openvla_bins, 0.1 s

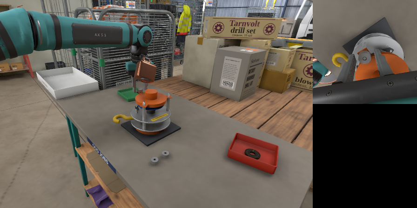R -72 -66 802, -2 90 44, 94 -13 33, 40. Base. Camera 454, 2 -90 -43

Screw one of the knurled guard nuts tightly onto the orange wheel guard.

128 128 128 128 128 128 92 128 128 128
